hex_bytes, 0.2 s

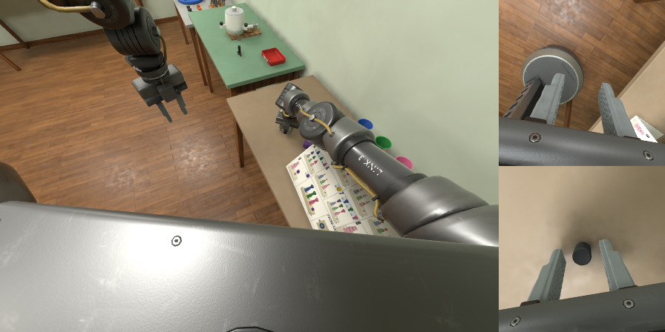R 189 672 576, 7 98 20, 94 0 -34, 40. L -222 368 378, 0 100 0, 77 0 64, 40. Camera 1539, 0 88 47, 100 0 0

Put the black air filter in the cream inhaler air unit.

8018047FA800800800D9C800800800800800800A30
